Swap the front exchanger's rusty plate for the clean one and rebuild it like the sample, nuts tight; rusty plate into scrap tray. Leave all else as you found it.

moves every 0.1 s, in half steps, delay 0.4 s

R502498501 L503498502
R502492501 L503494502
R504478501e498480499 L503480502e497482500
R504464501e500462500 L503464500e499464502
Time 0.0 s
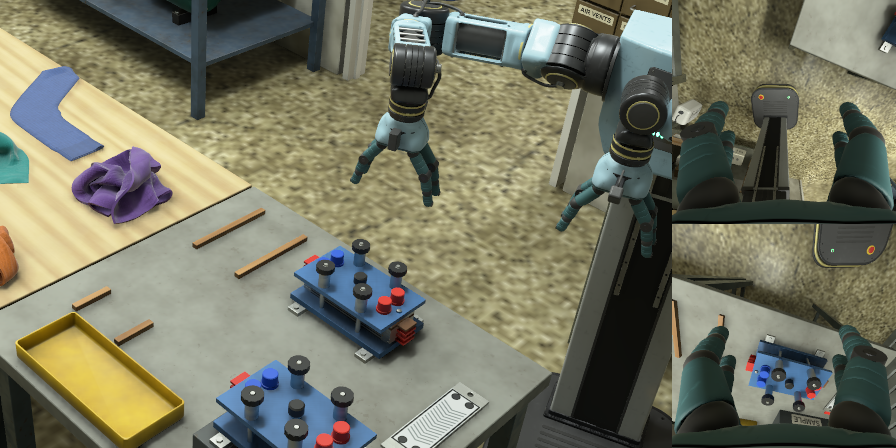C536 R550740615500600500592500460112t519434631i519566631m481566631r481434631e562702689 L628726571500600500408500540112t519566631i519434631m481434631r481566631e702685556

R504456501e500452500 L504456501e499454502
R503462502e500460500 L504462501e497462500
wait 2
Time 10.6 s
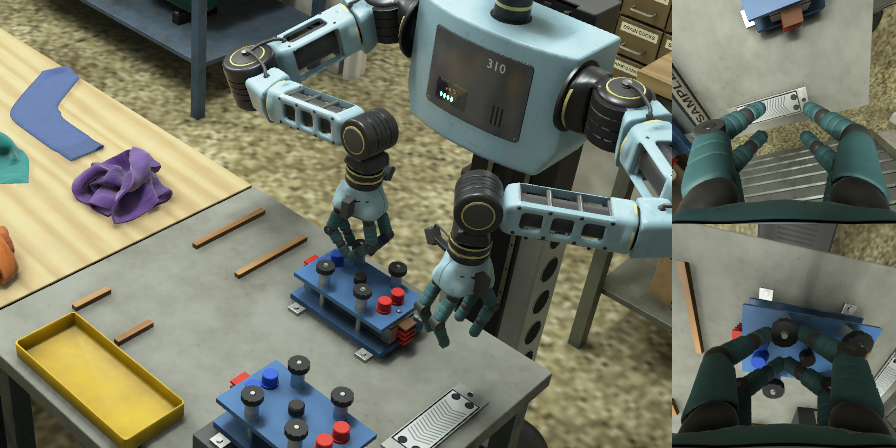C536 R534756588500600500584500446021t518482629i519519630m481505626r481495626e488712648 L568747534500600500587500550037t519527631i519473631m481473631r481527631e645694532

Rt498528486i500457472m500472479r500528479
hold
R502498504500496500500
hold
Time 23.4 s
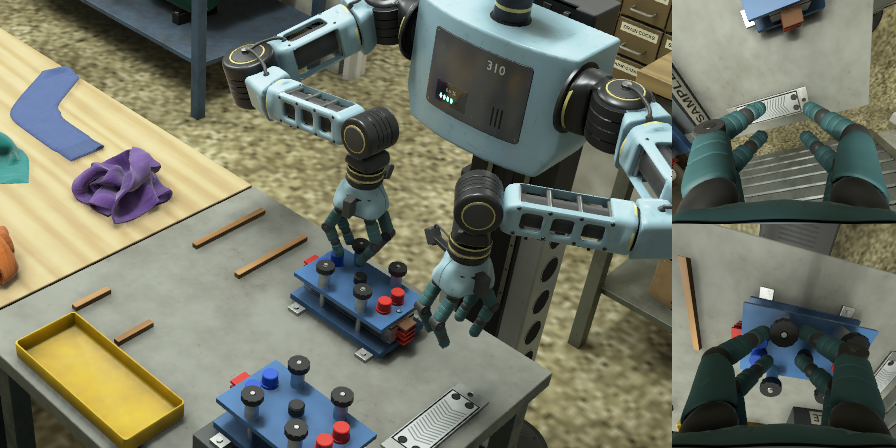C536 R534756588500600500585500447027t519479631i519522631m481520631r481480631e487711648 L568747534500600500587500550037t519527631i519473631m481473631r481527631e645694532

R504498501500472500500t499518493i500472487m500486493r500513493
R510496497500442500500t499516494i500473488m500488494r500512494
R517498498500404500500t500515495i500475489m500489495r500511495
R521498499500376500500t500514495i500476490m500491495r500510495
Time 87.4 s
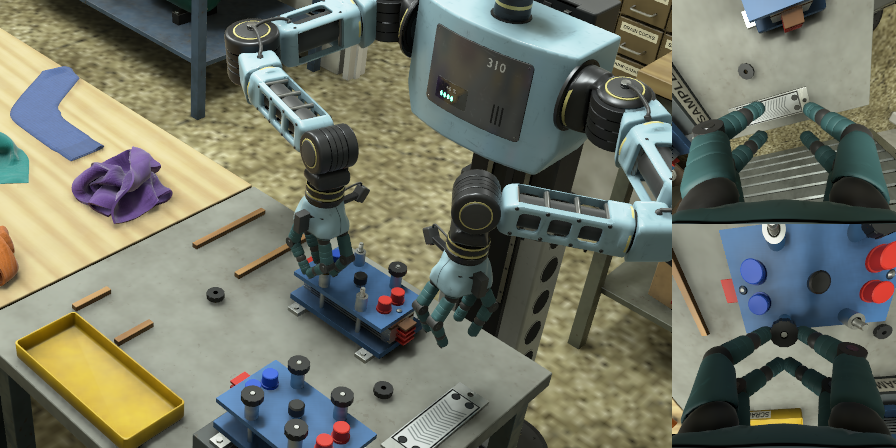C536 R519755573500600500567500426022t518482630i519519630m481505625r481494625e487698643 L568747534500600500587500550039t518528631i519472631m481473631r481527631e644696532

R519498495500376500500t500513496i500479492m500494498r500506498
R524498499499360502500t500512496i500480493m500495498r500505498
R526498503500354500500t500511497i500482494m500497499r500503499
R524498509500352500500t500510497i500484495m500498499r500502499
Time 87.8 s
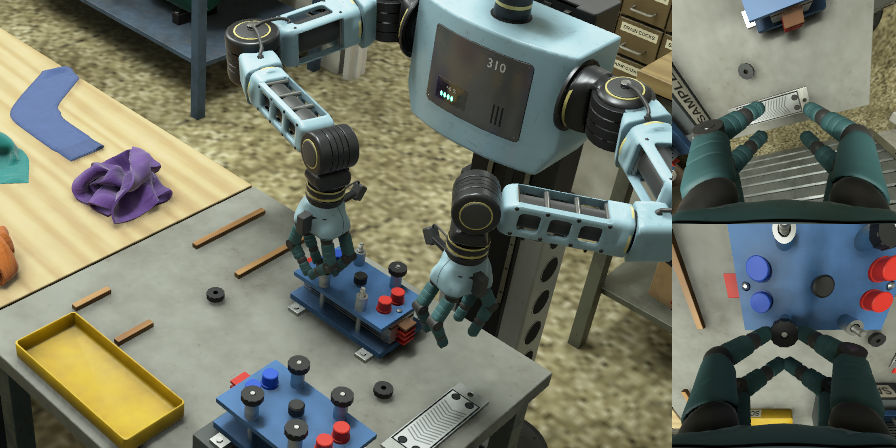C536 R519755573500600500577500436022t518482630i519520630m481506626r481494626e487698643 L568747534500600500587500550039t518528631i519472631m481473631r481527631e644696532

R523498513500352500500t500509498i500486496m500500499r500500499
R519498518498352499500t500508497i500488496m500502500r500498500
R515498522498354499500t500508498i500490497m500503501r500497501
R511498524500354500500t500507498
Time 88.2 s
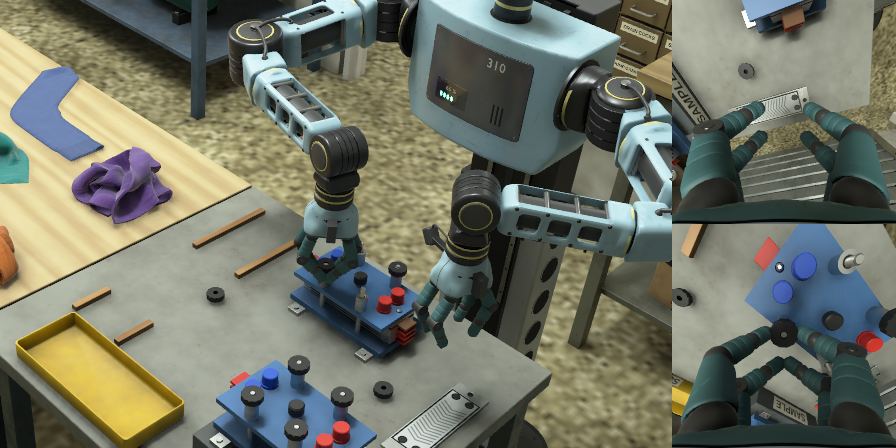C536 R523755572500600500599500510023t518481631i519519631m481506627r481494627e489697641 L568747533500600500587500550039t518528631i519472631m481473631r481527631e644696532

R507498526500354500500t500509498i500489497m500500501r500500501
R502498527500352500500i500488496m500499500r500501500
R496498528500352500500t500509497
R490500525500352500500i500489497r500499500
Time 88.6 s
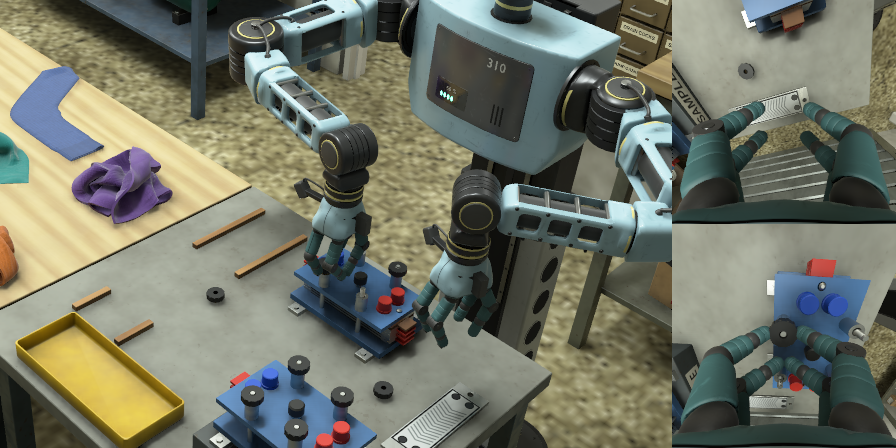C536 R526755573500600500563500578023t518480631i519519631m481508627r481492627e488696641 L568747533500600500587500550039t518528631i519472631m481473631r481527631e644696532

R487500523500354500500t500507498i500491497m500502501r500498501
R482498519500354500500t500506498i500492497m500503501r500497501
R480498515500354500500e490490515
R478498508500352500500e493490512
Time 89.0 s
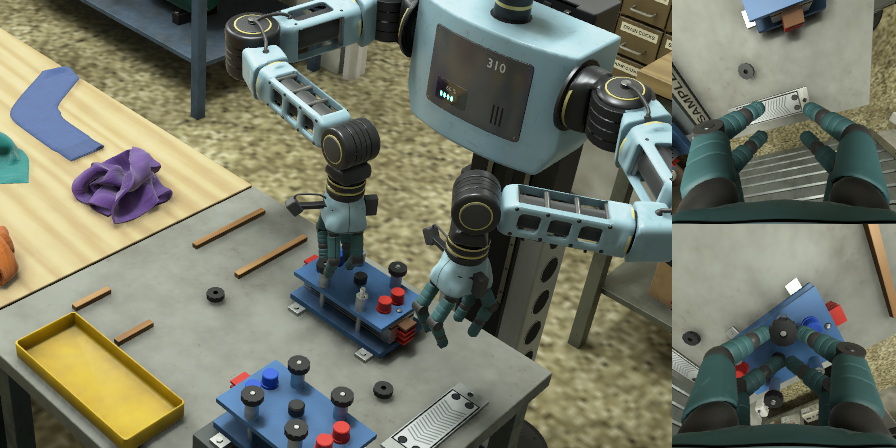C536 R527755578500600500468500595023t519480631i519519631m481508628r481492628e487695643 L568747533500600500587500550039t518528631i519472631m481473631r481527631e644696532

R476498504500352500500t500507498i500489497m500499500r500501500e496488505
R477498500500352500500t500509498i500486496m500497499r500503499
R479500494500352500500t500509497i500485495m500495498r500505498
R481498488500352500500m500497498r500503498
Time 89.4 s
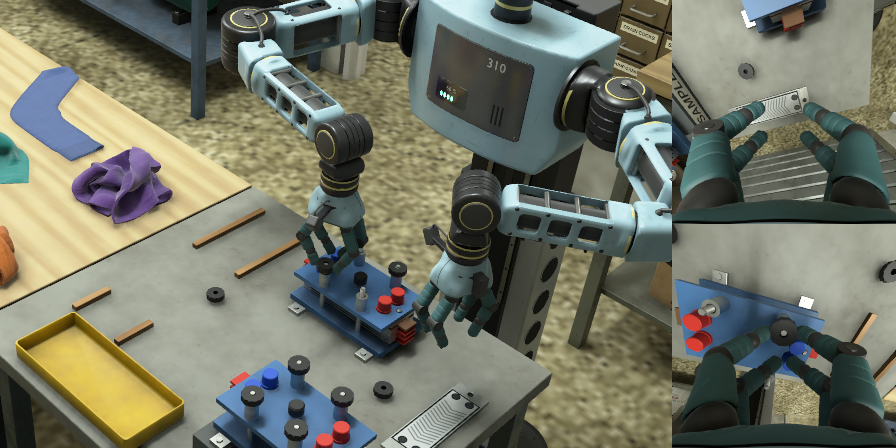C536 R524755581500600500411500545024t519480631i519520631m481510628r481490628e485694647 L568747533500600500587500550039t518528631i519472631m481473631r481527631e644696532

R484498485500352500500t499507498i500487496m500500499r500500499
R491498483500354500500t499506499i501489497m500503501r500497501
R494498482500356500500i501489497
R498500483499374502500
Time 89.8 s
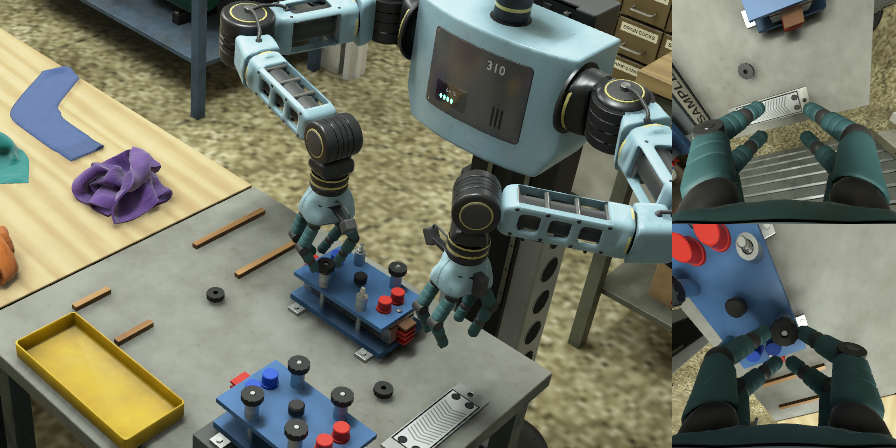C536 R520755580500600500414500449023t519481631i519520631m481509628r481491628e484693648 L568747533500600500587500550039t518528631i519472631m481473631r481527631e644696532

R501498486497398500500t500506498i501490497
R502494494500436500500t500505498i501491497m500502501r500498501
R501490498500470500500t500504499i501493498m500503502r500497502
Rm500504501r500496501
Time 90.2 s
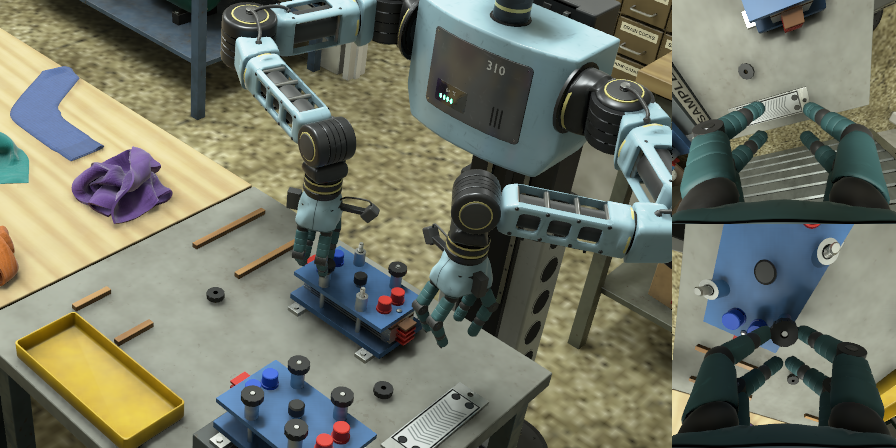C536 R518755577500600501486501401024t518481631i519520631m481509628r481491628e485693646 L568747534500600500587500550039t518528631i519472631m481473631r481527631e644696532

Ri501491497m500501500r500499500
Ri501492498m500501500r500499500
Rm500499500r500501500
Rt500507498i500490497m500498499r500502499
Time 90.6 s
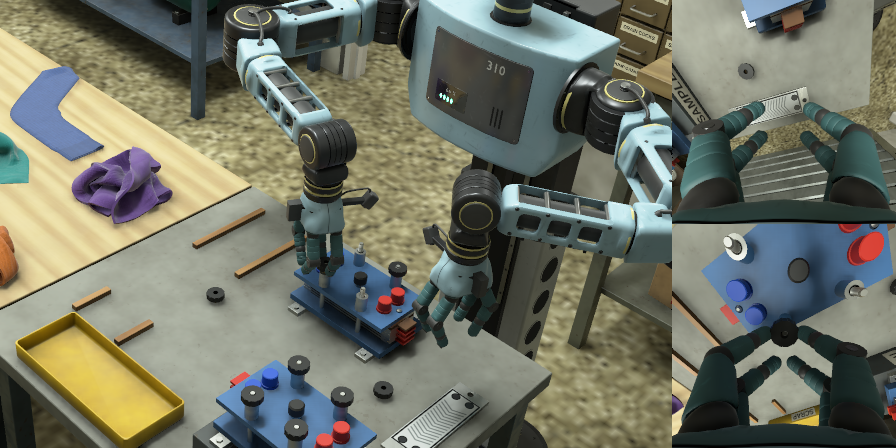C536 R518754575500600500531500405024t518481631i519520631m481511628r481489628e486692644 L568747534500600500587500550039t518528631i519472631m481473631r481527631e644696532

R500496503m500497499r500503499 L498498506500502500500
R500478503500502500500m500498499r500502499 L492498519500510500500
R493462502500510500500t500506498 L483496540500524500500
R469464501500546500500t500505498i500491497m500501500r500499500 L470494571500544500500
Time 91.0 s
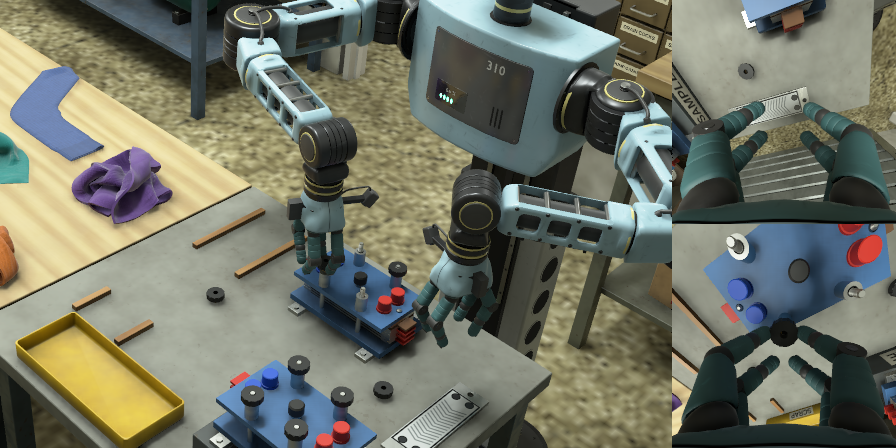C536 R518754575500600500532500405024t518480631i519520631m481513629r481487629e486692644 L568747534500600500587500550039t518528631i519472631m481473631r481527631e644696532

R442476500500586500500m500502501r500498501 L460492596500560500500
R424488499500614500500e490490520 L451492614500570500500e425498495
R420496498500626500500t500507498i500488496m500498499r500502499 L448492622500574500500
R423500498499628502500t500509497i500485495m500494498r500506498 L447494626500576500500
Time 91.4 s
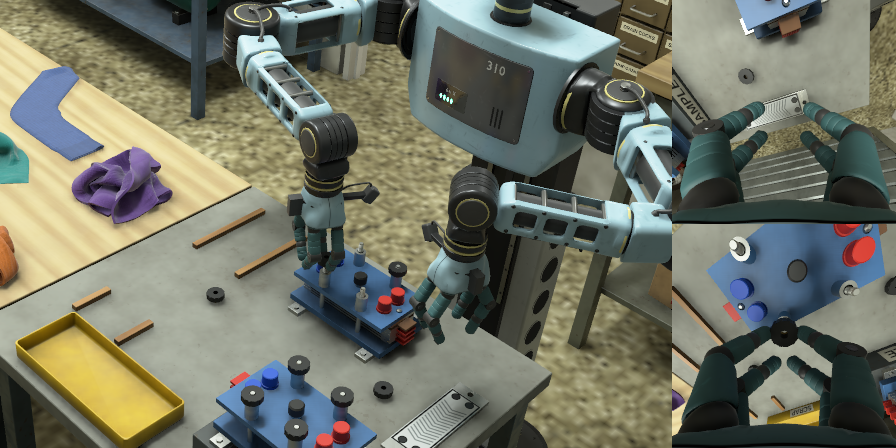C536 R518751575499600500531500405024t518481631i519520631m481511628r481489628e486691644 L566747536500600500589500545039t518528631i519472631m481473631r481527631e642697531

R427504496499628502500t500510497 L452500623500574500500
R431508491499626502500i500485495m500495498r500505498 L461522602502562501500
R435514489499626502500m500498499r500502499 L473546573502544501500
R443524485499628502500t500508498i500487496m500501500r500499500 L486556540502524501500
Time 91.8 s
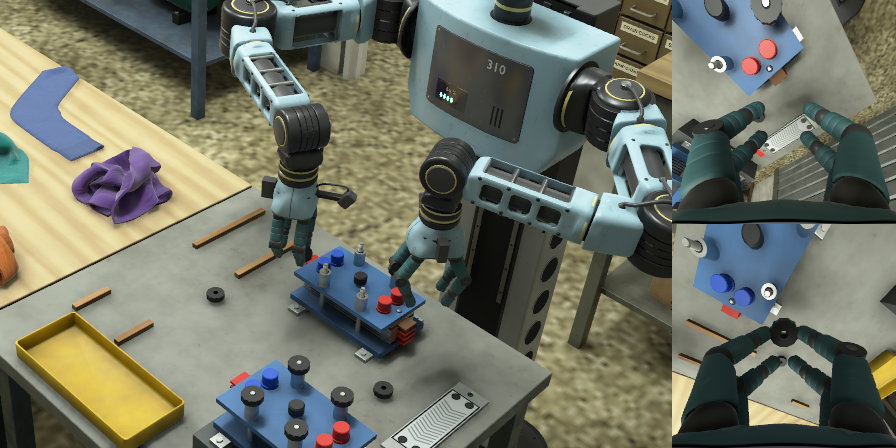C536 R506748574500600501472501404024t518480631i519520631m481512629r481488629e484689647 L558746554500600500600500507039t518528631i519472631m481473631r481527631e631696530

R450534483499628502500t500507498i500488496m500502501r500498501 L496552518
R459548481499628502500i500489496m500503501r500497501 L502532504
R466560481499626502500t500507498i500490497 L502516501
R476572481500626500500r500498501
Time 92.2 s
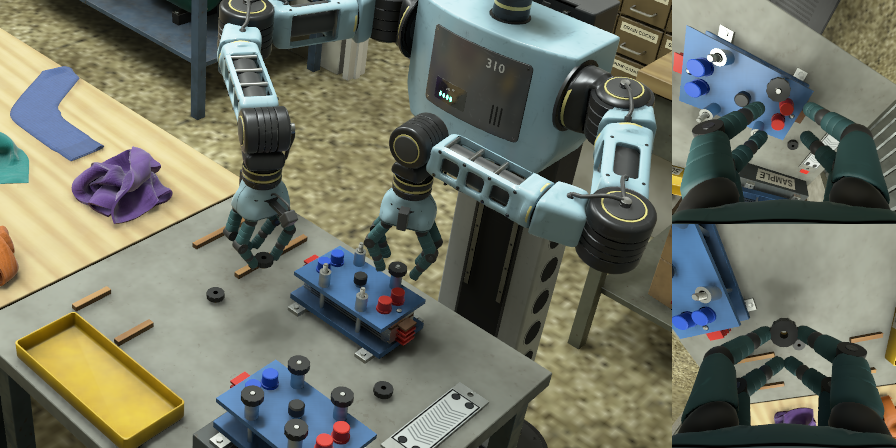C536 R493749573500600501413501451023t518481631i519520631m481507627r481493627e484690648 L551749572501600499595499469039t518528631i519472631m481473631r481527631e615699532

R486578482499626502500 L502500501500500500500
R496584482499628502500i500488496m500499500r500501500
R504584482499622502500
R506572487499590502500
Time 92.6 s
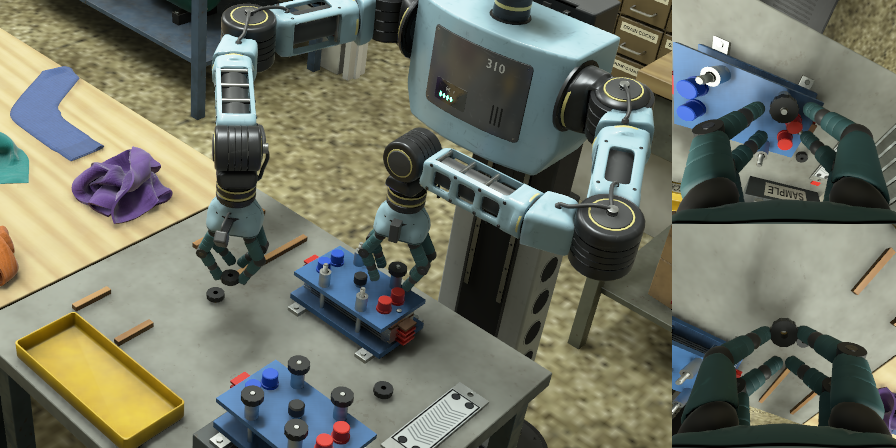C536 R485757569501600500404501527023t518481631i519520631m481509628r481491628e485694646 L550756574500600500593500464039t518528631i519472631m481473631r481527631e614702533

R505556494499552502500
R504534498499522502500i500489496m500501500r500499500
R503518502t500505499i500492498
R502504501t500502499i500497499m500501500r500499500
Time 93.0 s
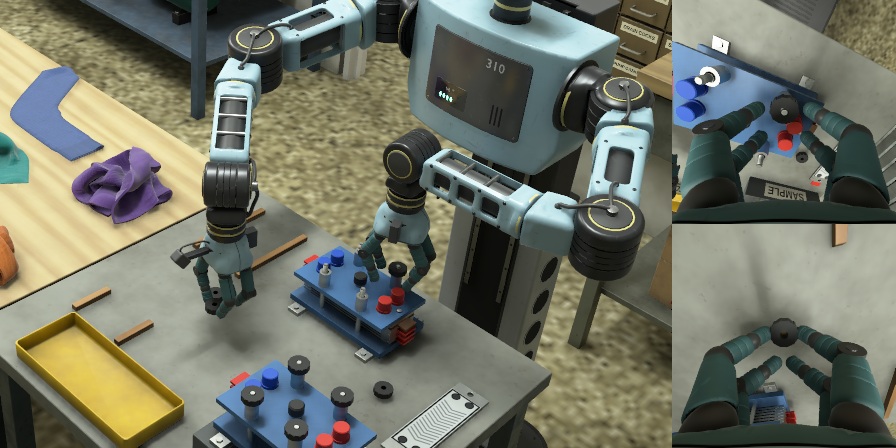C536 R483771566501600500450500586023t518481631i519520631m481509628r481490628e489701641 L550756574500600500593500464039t518528631i519472631m481473631r481527631e614702533

R500498503500500500500t500499500i500501500
Rt500497500i500503500m500503500r500497500
Rt500495500i500505500m500505500r500495500
R502498501t500492500i500508500m500513502r500487502
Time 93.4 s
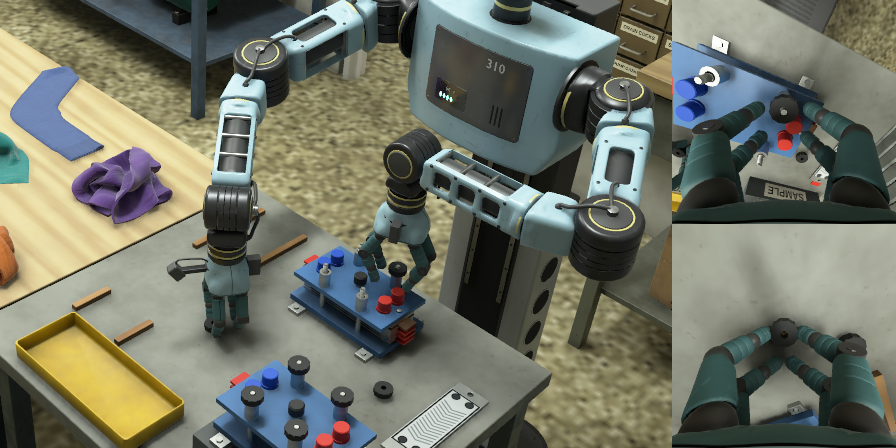C536 R484779565501600500471500596023t518481631i519520631m481509628r481491628e491705639 L550756574500600500593500464039t518528631i519472631m481473631r481527631e614702533

Rt500495500i500505500m500513502r500487502
Ri500502500m500511502r500489502
Rm500507502r500493502
Rm500504501r500496501
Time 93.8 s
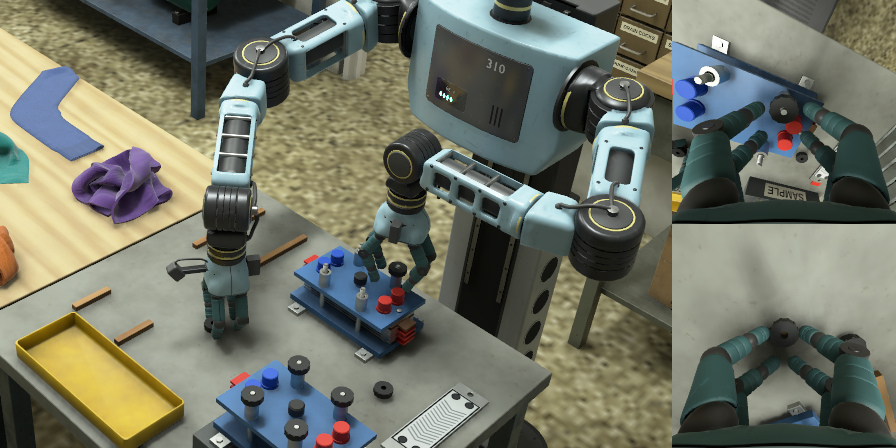C536 R483779565501600500471500596031t518476631i519524631m481513628r481487628e491705639 L550756574500600500593500464039t518528631i519472631m481473631r481527631e614702533

Rm500503501 L504500501500482500500t500488500i500512500m500511500r500489500
L508500499500448500500
Rr500499500 L511500499500436500500t500492500i500508500m500508500r500492500
L508500499500454500500t500490496i500515495m500515495r500485495
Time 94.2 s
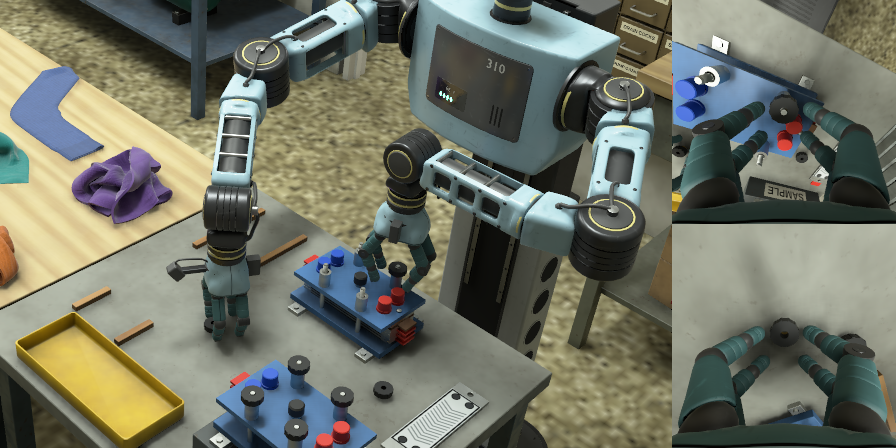C536 R483779565501600500471500596039t518472631i519527631m481525630r481475631e491705639 L550756574500600500593500464039t518528631i519472631m481473631r481527631e614702533

Lt501477488i500535481m500532482r500469482
L500498503500494500500t501468480i500546466m500541468r500459469
L500498503t500471483i500544469m500529477r500471478
Lt500469483i500545469m500528479r500472480
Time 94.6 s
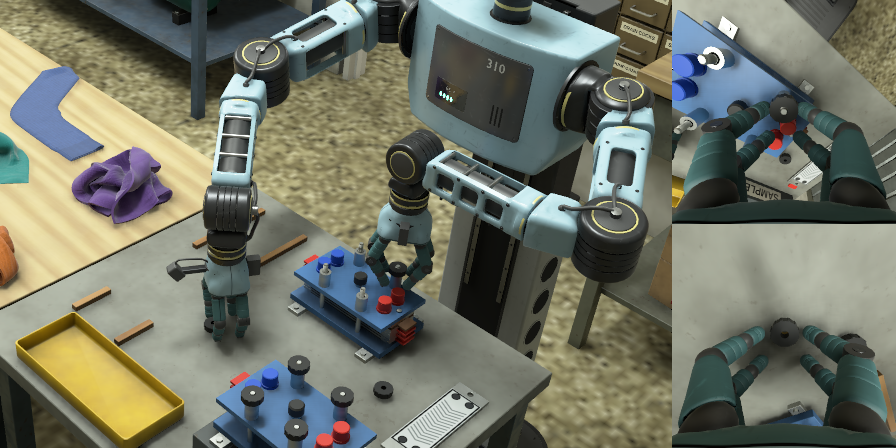C536 R483779565500600500471500596039t518472631i519527631m481527631r481473631e491705639 L551756574500600500600500490025t518520632i519479632m481482631r481518631e615702533

Lt500468483i500546467m500529478r500471478
Lt500468482i500547466m500530477r500470477
L503496502500488500500
L506496502500466500500t500468483i500546467m500529477r500471478
L508496503500446500500
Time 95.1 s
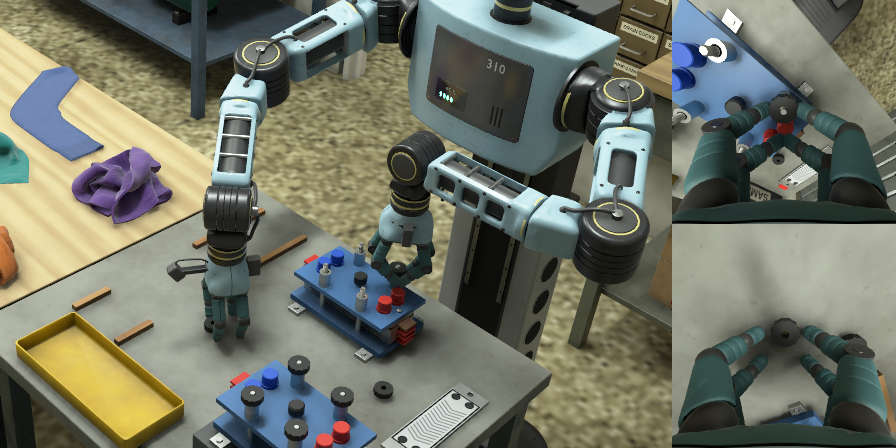C536 R483779564501600500471500596039t518472631i519527631m481527631r481473631e491705639 L551757574500600500600500495021t518518630i519481631m481496625r481505625e616703533

L510498503500434500500t501469483i500545468m500528478
L509498505500442500500t501469484i500545469r500472479
L506498502500464500500
L503498502t502470484i500544470m500527479r500473480
hold
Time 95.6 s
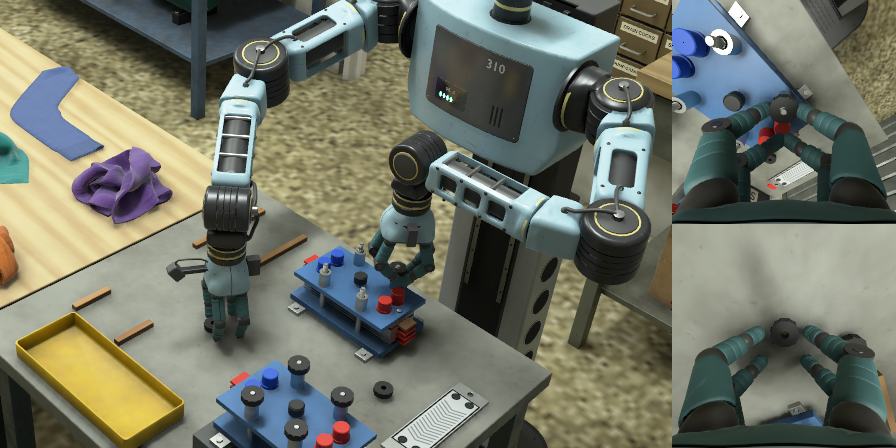C536 R483779565501600500471500596039t518472631i519527631m481527631r481473631e491705639 L552756574500600500599500511021t517518630i519481631m481496626r481505626e617703533

Lt501470485m500527480
hold
hold
R502480504 L505496504500466500500i500543471r500473481
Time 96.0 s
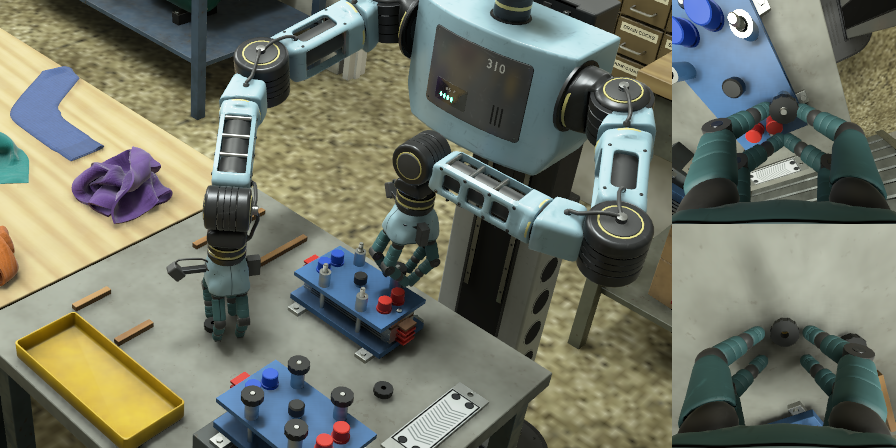C536 R483779565500600500471500596039t518472631i519527631m481527631r481473631e491705639 L553756574500600500594500535021t517518630i519481631m481495626r481505626e617704533

R502458504500502500500 L509496507500432500500
R502424504500510500500 L513498513500394500500
R507400508500522500500t500505500i500495500m500495500r500505500e483448509 L515498517500372500500t501471485m500526481r500474481
R512386520500532500500 L511498521500358500500i500542472
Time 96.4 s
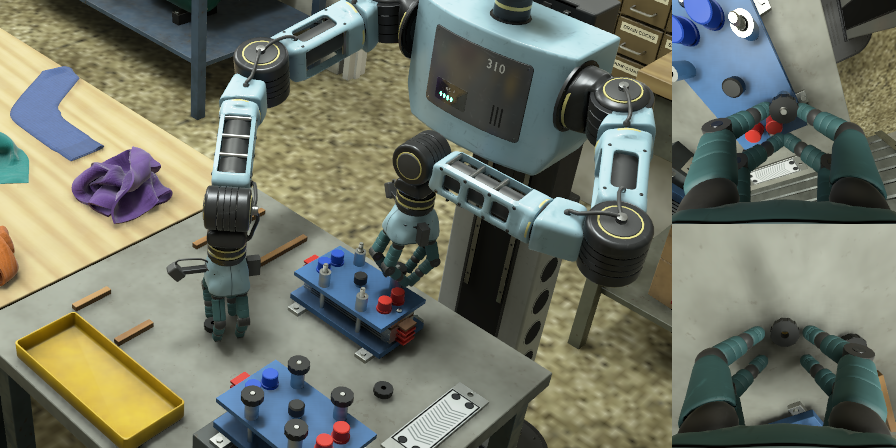C536 R483779565501600500471500596039t518472631i519527631m481527631r481473631e491705639 L553756574500600500593500536021t518518630i519481631m481495626r481505626e618704533

R519388538500540500500 L509498525500352500500
R529406563501544498500t500507498i500488497m500489497r500511497 L503496525500352500500t501472486i500542473m500525482r500475482
R537426582501546498500t500501500i500499500m500499500r500501500 L497496526500352500500
R545452599501546498500 L491498524500352500500
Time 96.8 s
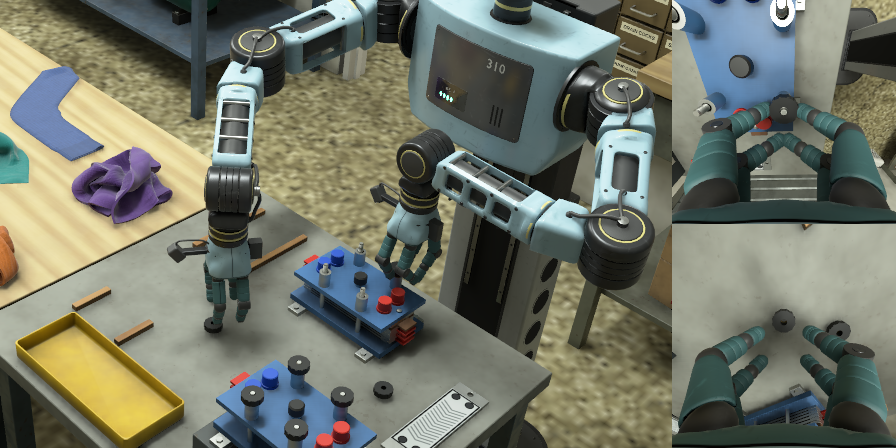C536 R484768565500600500476500597037t518473631i519527631m481526631r481474631e489699641 L555756575500600500563500578021t517518630i519481631m481495626r481505626e618706533

R547472608501546498500 L488498521500350500500
R547486611501544498500 L484498518500352500500
R547492608502542497500 L482498514500352500500e478506508
R539496589502534497500m500501500 L480498510499352502500e478496505
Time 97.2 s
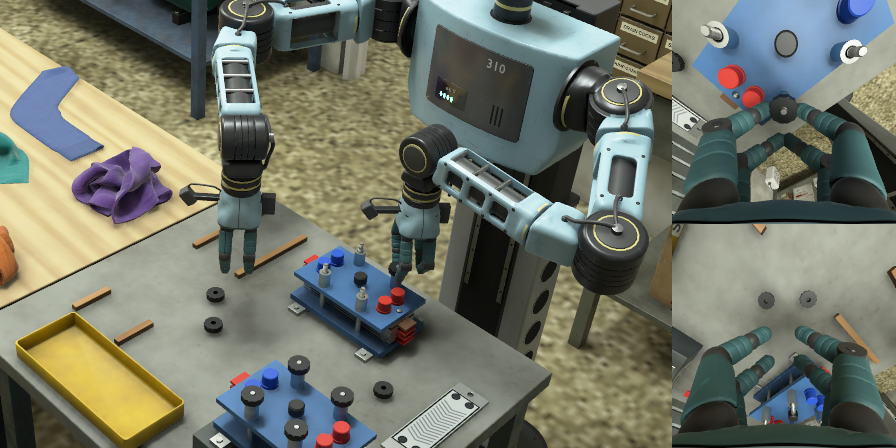C536 R488751574500600499501501600022t518480630i519518630m481518630r481482630e482691651 L556756579500600500479500598021t518518630i519481631m481495626r481505626e617709534

R531498568504526498500 L479498504499352502500e479498507
R518500539504516498500 L478498498500352500500
L479498494500352500500e485496503
L481496488500352500500e489492501
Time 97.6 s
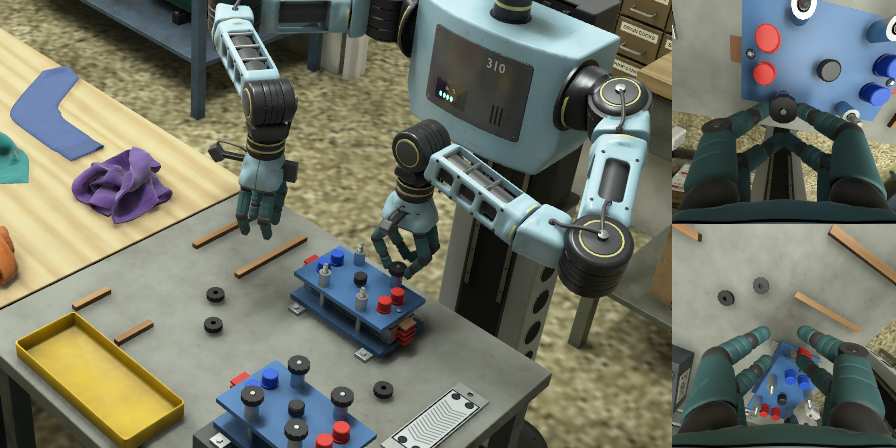C536 R496747592499600498528502596027t518478631i519522631m481521631r481479631e477689667 L554756583501600500410500545021t518518630i519481631m481495626r481505626e613713536

R503498502500500500500 L486496486499352502500
L489498481499352502500
L495498481500352500500e504498498
L499498479500352500500e507492495
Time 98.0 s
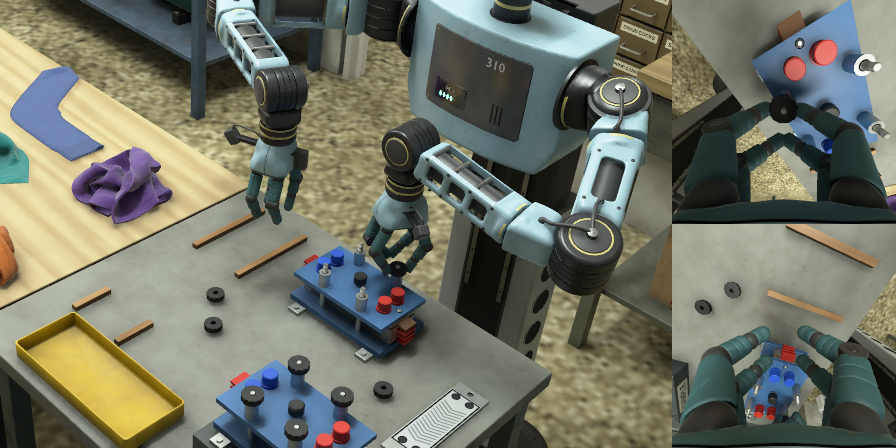C536 R499747601500600500539500592028t518478631i519522631m481522631r481479631e476689674 L549756583500600500409501458021t518518630i519481631m481495626r481505626e610713537

L503498480500356500500
L508496483500372500500
L510498487500398500500t500478491i499533482m500519488r500481488
L505498497500458500500t500492498i500512496m500507497r500493497
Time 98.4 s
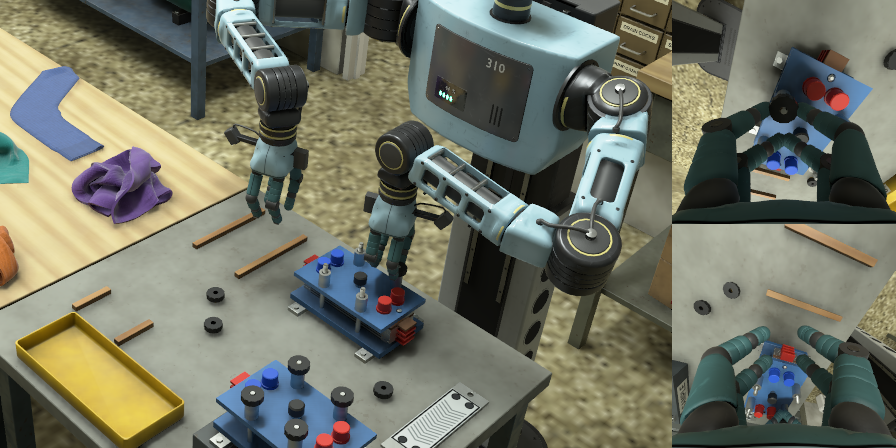C536 R499747601500600500539500592028t518478631i519522631m481522631r481479631e476689674 L547756580500600500466500406021t518518630i519481631m481495626r481505626e610713538

L499498507498524499500t500501500i500499500m500499500r500501500
L496498515498584499500t500503500i500497500m500497500r500503500
R502500501 L495498522500622500500t500504500i500495500m500496500r500505500
L500498523500640500500t500505500i500494500m500488503r500512503
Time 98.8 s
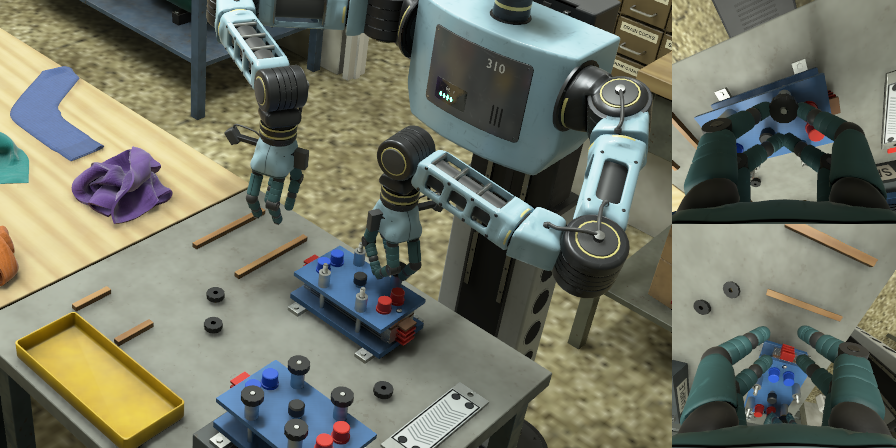C536 R500747601500600500539500592028t518478631i519522631m481522631r481479631e476689674 L548756576500600500552501415021t518518630i519481631m481495626r481505626e612713537

L504498524500646500500t500505500i500496500m500486504r500514504
L510500523500646500500t500502500i500499500m500487503r500513503
L514500521500646500500m500491502r500509502
L519498518500648500500t500499500
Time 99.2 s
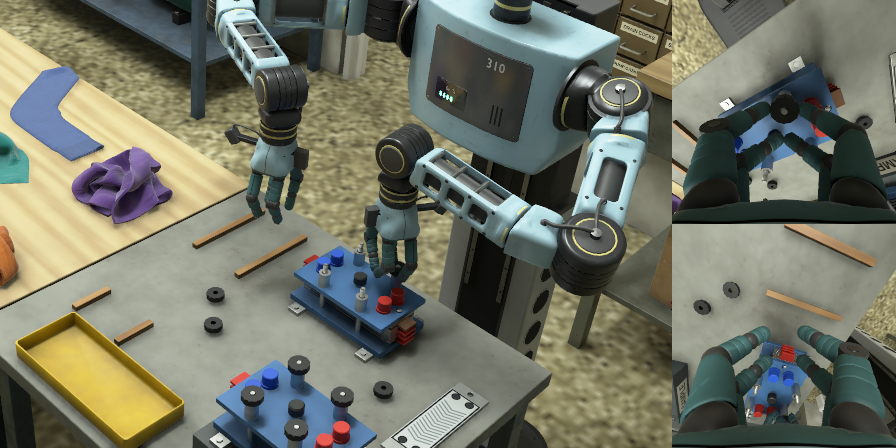C536 R500747601500600500539500592028t518478631i519522631m481522631r481479631e476689674 L547756578500600500521500402028t518522631i519478631m481492627r481508626e611712537

L522498515500648500500m500497501r500503501
L524498509500648500500
L525500504500646500500
L525500497500646500500m500499500
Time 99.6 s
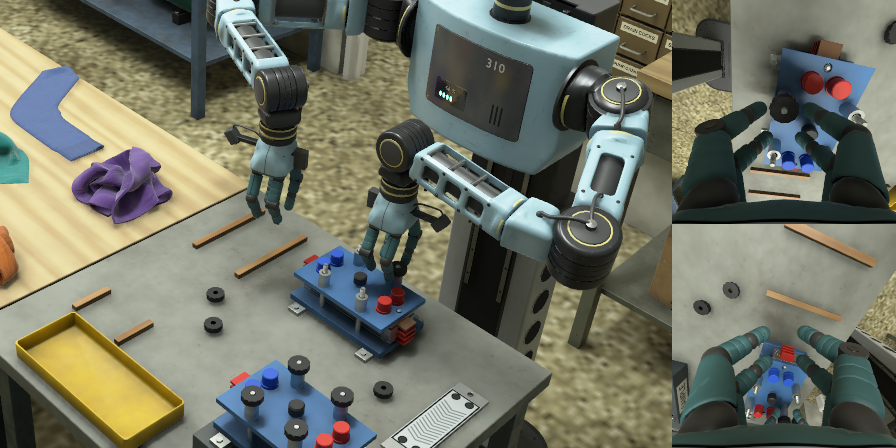C536 R499747601500600500539500592028t518478631i519522631m481522631r481479631e476689674 L548756581500600500437500422035t518526631i519474631m481479630r481522630e609709537

L523500493500646500500
L521498489500648500500
L520498485501648498500
L515498481500648500500
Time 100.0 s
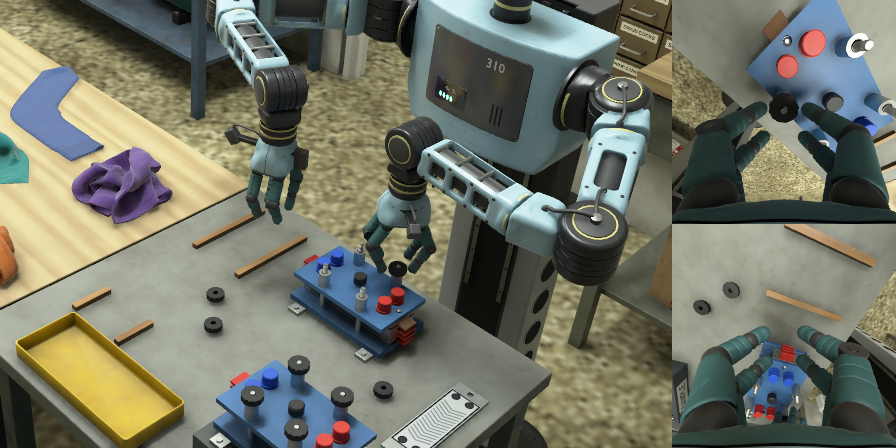C536 R500747601500600500539500592028t518478631i519522631m481522631r481479631e476689674 L551756583500600500400500501035t518526631i519475631m481476631r481525631e611706535

L510500480500646500500
L505500478500646500500
L500500477500646500500
L495498478500648500500
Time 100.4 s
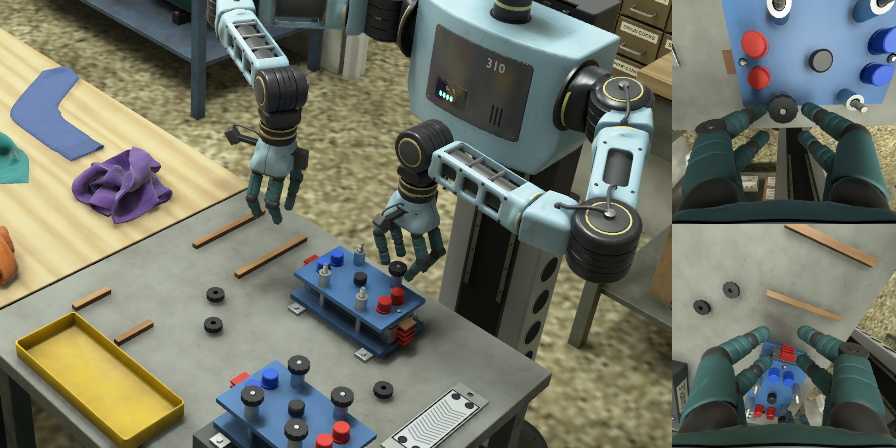C536 R500747601500600500539500592028t518478631i519522631m481522631r481479631e476689674 L555756581500600500438500578034t518525631i519475631m481475631r481525631e614703533

L489498481500648500500e500480497
L486498486500648500500
L481498488500648500500
L481500492500648500500
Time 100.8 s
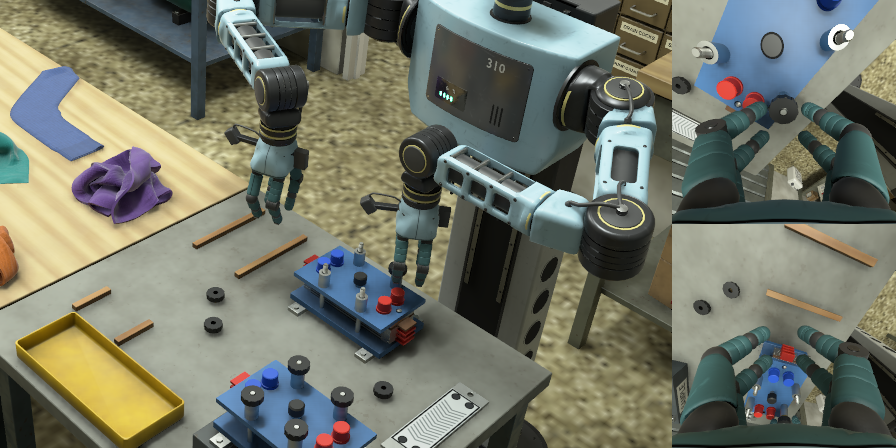C536 R500747601500600500539500592028t518478631i519522631m481522631r481479631e476689674 L556756577500600500521500598034t518525631i519475631m481475631r481525631e617701532

L480500497500644500500t500496500i500505500m500505500r500495500
L483500502499626502500
L486498504500600500500t500496500i500505500
L492498504500562500500t500496500i500504500m500504500r500496500
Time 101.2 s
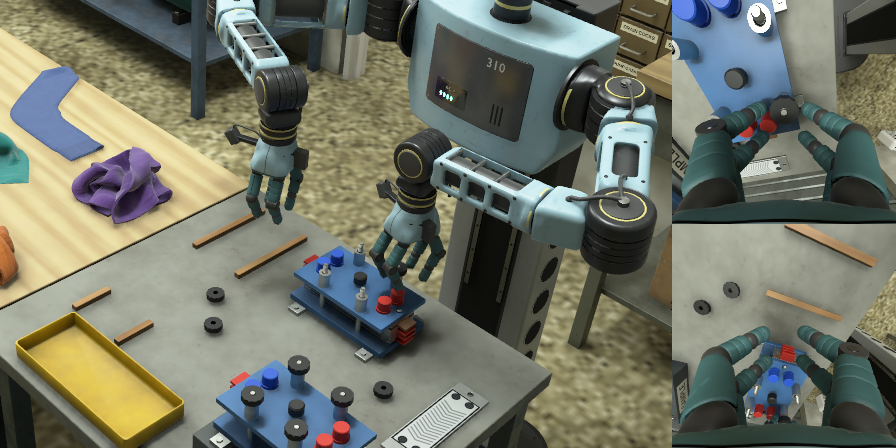C536 R500747601500600500539500592028t518478631i519522631m481522631r481479631e476689674 L553756574500600500590500544034t518525631i519475631m481475631r481525631e617698532

Lt500494498i500510497m500509497r500491497
Lt500482493i500527487m500527488r500474488
Lt500473486i500540475m500538476r500462476
Lt500475488i500537478m500529482r500471482
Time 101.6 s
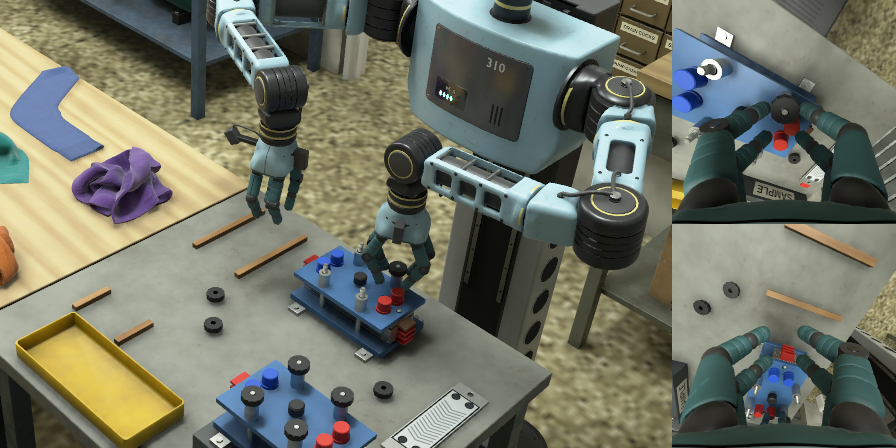C536 R500747601500600500539500592028t518478631i519522631m481522631r481479631e476689674 L550756574500600500595500468027t518522631i519479631m481479631r481521631e614697533

Lt500477490i500534481m500519488r500480488
L502498501t500480492i500531484m500516491r500484491
Lt500481493i500529486m500514493r500486493
R503500500 Lt500483494i500527488m500512494r500488494
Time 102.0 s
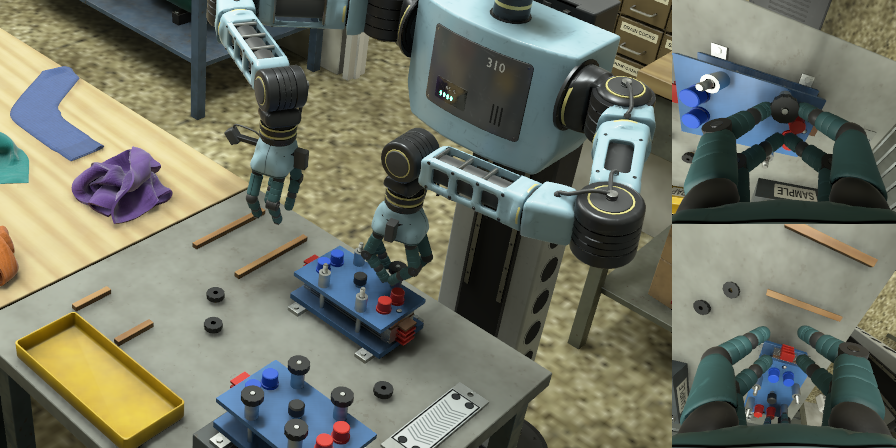C536 R500747601500600500539500592028t518478631i519522631m481522631r481479631e476689674 L549756574500600500590500456022t518520630i519482630m481495626r481505625e613697533

Li500526489m500511495r500489495
Lt500484495i500524490m500510496r500490496
Lt500486495i500522490m500508496r500492496
Lt500487496i500521492m500507497r500493497
Lt500488497i500519493m500505498r500495498
L504498501500486500500t500490497i500516494m500502499r500498499
L508498499500460500500t500491497i500515495m500501499r500499499
L514498498500426500500t501492498i500512496m500499500r500501500
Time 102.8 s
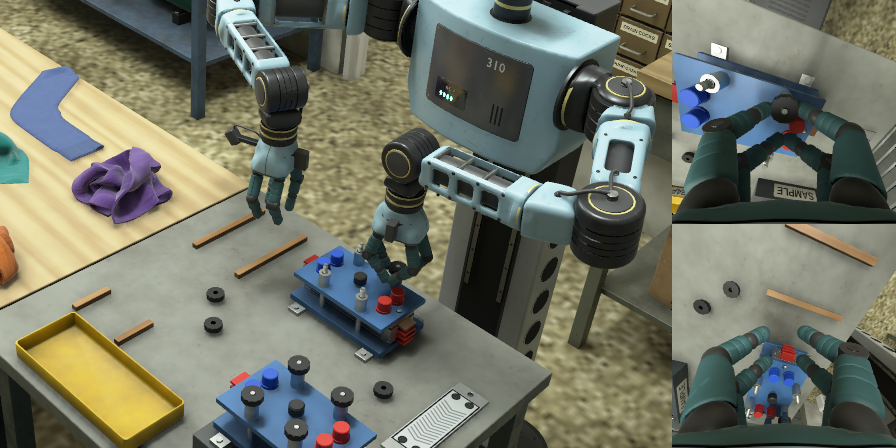C536 R500747601500600500539500592028t518478631i519522631m481522631r481479631e476689674 L549756574500600500590500456022t518520630i519481631m481494627r481506627e613697533

L518498499500392500500t501493498i500511496m500498500r500502500
L523500503500368500500i500511497r500502501
L525500507500356500500r500501500
L523498513500354500500t500491498i500514496m500502500r500498500e511506499
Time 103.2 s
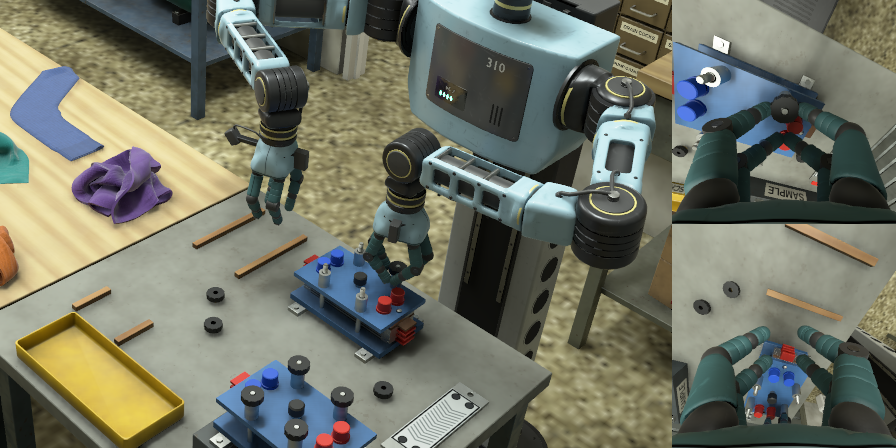C536 R500747601500600500539500592028t518478631i519522631m481522631r481479631e476689674 L550756574500600500595500469023t518520631i519481631m481493627r481507627e614697533

L520498516500352500500t500491497i500515495m500503499r500497499e508506499
L517500521500352500500e502510501
L511500524500352500500t500493498i500513495m500501500r500499500e496510502
L506500525500352500500t500494499i500511497m500498501r500502501e489512504
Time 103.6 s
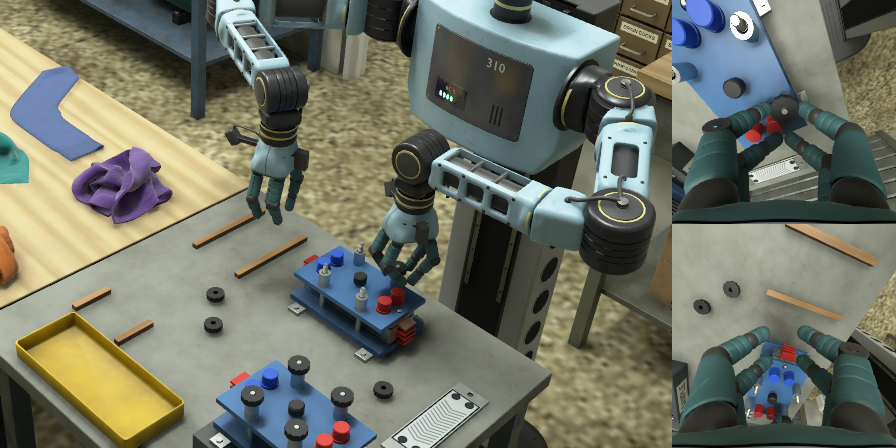C536 R500747601500600500539500592028t518478631i519522631m481522631r481479631e476689674 L554756574500600500589500545023t519520631i519481631m481492627r481508628e617698532

L500498526500354500500t500495499m500497501r500503501
L496498525500354500500t500496499i500510497m500497501r500503501
L491500524500352500500i500509497m500496501r500504501
L487500520500352500500t500497499i500508497m500496501r500504501
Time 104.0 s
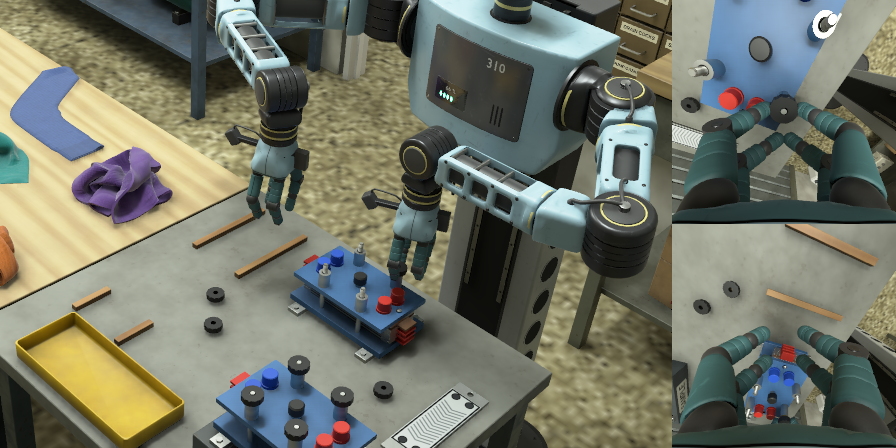C536 R500747601500600500539500592028t518478631i519522631m481522631r481479631e476689674 L556756578500600500520500598023t519519631i519480631m481493627r481507627e618700532

L482500516500352500500
L480500512500352500500t500495499i500510497m500501500r500499500
L479500507500352500500t500493498i500515495m500505498r500495498
L479498501500354500500t500491497i500518494m500509497r500491497
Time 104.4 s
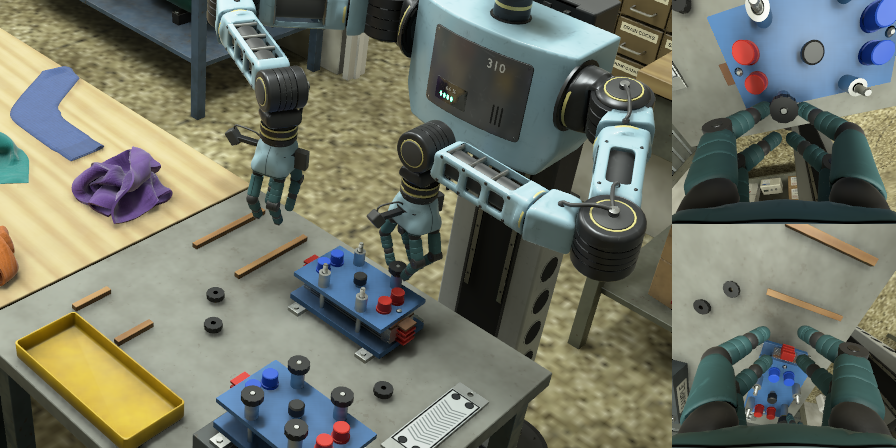C536 R500747601500600500539500592028t518478631i519522631m481522631r481479631e476689674 L555756581500600500437500577024t518520631i519480631m481489628r481511629e615702533

L478500495500354500500m500507497r500493497
L481500492500354500500t500492497i500515495m500503499r500497499
L483500486500352500500t500494498i500513496m500499500r500501500
L487498484499352502500t500495499i501511497m500497501r500503501
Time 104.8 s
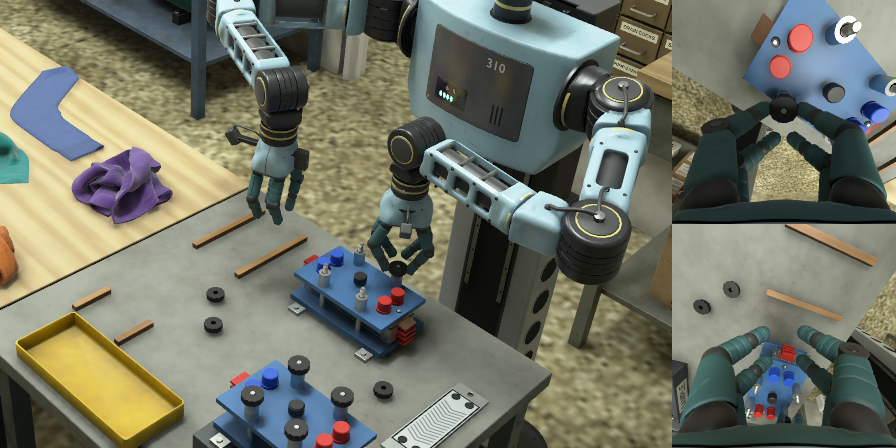C536 R500747601500600500539500592028t518478631i519522631m481522631r481479631e476689674 L551756583500600500400500499023t518520631i519480631m481490628r481510628e611706535

L490498480499352502500
L496498479500352500500m500499501r500501501
L502500478500354500500t500493498i501512496
L505500481500366500500i501511496e513510500
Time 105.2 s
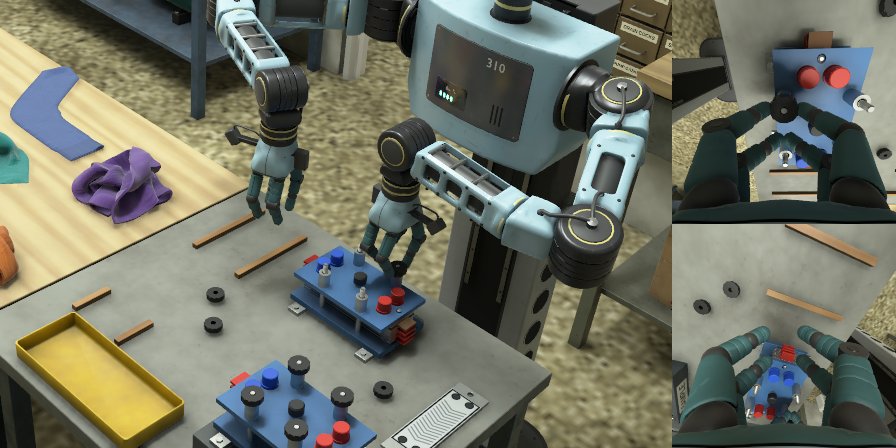C536 R500747601500600500539500592028t518478631i519522631m481522631r481479631e476689674 L548756582500600500430501429023t518520631i519480631m481493627r481507627e609709536

L508500483500388500500t500494498i501510497m500499500r500501500
Lt500497499i500505499
L502500501500498500500t500500501i500499500m500500499r500500499
L497500510500560500500t500502500i500498500m500498500r500502500
